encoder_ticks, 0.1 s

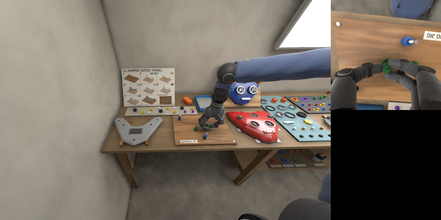R joints 122 59 -129 127 -73 6 69, 590 -376 40, 0 0 -100, 11 99 0, 5, tips 0 -17 159, 15 14 160, -15 9 159. Torso joints 623. Base. Camera 139 -22 600, 76 -13 -64, -17 -99 0
3436,2725,585,3489,1222,2119,2836,5,0,-17,159,15,14,160,-15,9,159,623,0,0,2048

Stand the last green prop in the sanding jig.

3432,2725,585,3490,1224,2115,2837,0,0,-14,158,15,9,158,-15,8,159,623,0,0,2048
